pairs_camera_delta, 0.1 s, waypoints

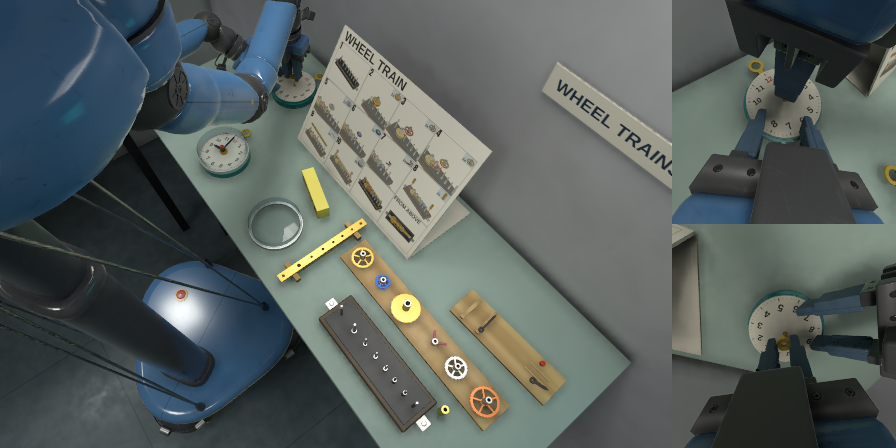R -118 -416 1227, 1 47 88, -91 -36 21, 19. L -166 -411 1256, 74 44 51, -20 87 -46, 50. Base. Camera 955, -1 -47 -88

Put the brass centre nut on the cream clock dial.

R: position x=+1 y=+0 z=+0 rotation rx=+0.3 ry=+0.2 rz=+0.4 grip=-19 | L: position x=+0 y=+1 z=+2 rotation rx=-0.1 ry=-0.2 rz=+0.1 grip=-1 | base forward=+0 left=+0 turn_left=+0.0
